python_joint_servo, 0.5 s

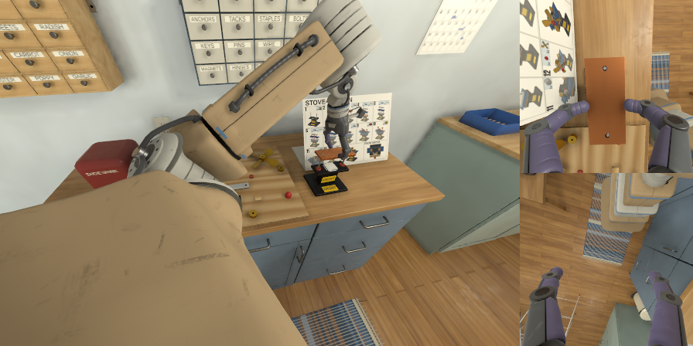R joints 134 27 -94 120 -83 41 95, 295 -181 255, 0 0 -100, 0 100 0, 126, tips 0 -74 146, 0 74 147. L joints 122 3 128 70 64 28 -84, 511 423 159, 22 -9 -97, -22 -98 4, 47, tips 0 32 133, 0 -32 134. Torso joints 539. Base. Head 65 42. Camera 55 77 520, 31 67 -67, 91 -42 0
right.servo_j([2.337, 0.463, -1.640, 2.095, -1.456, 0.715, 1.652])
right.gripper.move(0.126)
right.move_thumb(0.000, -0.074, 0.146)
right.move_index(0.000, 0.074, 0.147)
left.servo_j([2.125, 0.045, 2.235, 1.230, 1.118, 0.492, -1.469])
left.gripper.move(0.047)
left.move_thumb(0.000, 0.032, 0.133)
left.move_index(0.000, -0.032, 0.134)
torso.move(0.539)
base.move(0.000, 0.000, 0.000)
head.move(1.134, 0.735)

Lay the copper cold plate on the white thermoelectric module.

left.servo_j([2.041, -0.026, 2.204, 1.329, 1.052, 0.330, -1.531])
left.gripper.move(0.031)
left.move_thumb(0.000, 0.014, 0.124)
left.move_index(0.000, -0.005, 0.121)
